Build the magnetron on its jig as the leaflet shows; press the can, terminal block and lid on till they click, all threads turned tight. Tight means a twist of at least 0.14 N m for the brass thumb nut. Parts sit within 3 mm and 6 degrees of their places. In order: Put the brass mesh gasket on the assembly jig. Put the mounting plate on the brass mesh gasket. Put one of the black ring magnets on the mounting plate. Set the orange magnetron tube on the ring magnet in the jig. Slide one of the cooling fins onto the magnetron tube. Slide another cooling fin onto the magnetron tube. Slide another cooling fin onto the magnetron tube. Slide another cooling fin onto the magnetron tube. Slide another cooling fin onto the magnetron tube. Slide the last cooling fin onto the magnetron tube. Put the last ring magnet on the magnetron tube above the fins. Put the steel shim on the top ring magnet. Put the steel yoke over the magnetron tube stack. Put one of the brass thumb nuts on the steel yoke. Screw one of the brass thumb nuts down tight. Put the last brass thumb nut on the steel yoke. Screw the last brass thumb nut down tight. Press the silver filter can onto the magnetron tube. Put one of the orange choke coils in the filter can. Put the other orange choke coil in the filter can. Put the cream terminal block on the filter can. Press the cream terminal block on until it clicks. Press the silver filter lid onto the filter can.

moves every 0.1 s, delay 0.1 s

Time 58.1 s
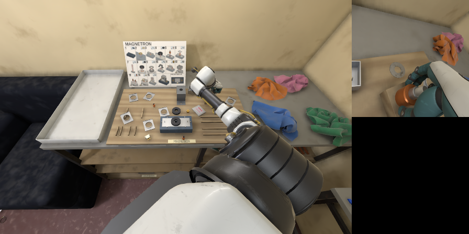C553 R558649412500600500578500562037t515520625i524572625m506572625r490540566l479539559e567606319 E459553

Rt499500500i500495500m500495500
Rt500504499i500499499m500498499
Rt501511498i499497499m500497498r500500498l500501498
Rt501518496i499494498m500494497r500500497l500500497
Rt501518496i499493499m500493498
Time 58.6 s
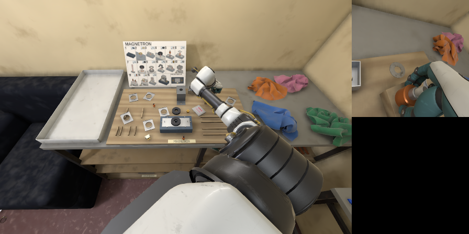C553 R558649412500600500578500562033t515522624i524570625m506570625r490541564l479539558e567606319 E459553

R500497499t501517496i499491499m500492498r500500497l500500497
R500494499i499491498m500491497r500500497
R500490499l501501498
R499485499r500500497l501501498
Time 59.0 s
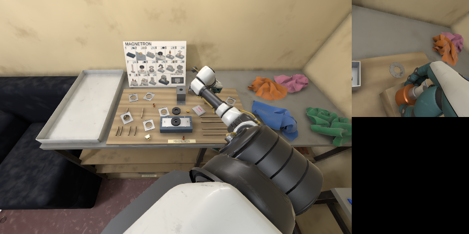C553 R558647412500600500578500562032t515522624i524569625m507569625r490540561l479540555e567605319 E459553

R499476498
R498463497t502517496r500501497l500500498
R492458492500496499500
R482460482500491500500l500501498
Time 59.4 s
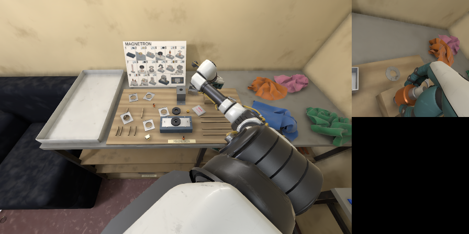C553 R557636411500600500577500564032t515522624i524569625m507569625r491541558l479540553e572601321 E459553

R472471473500485500500m499492498r499501498l500501499
R466484467500482500500
R463496465499481500500
R462501465499480500500
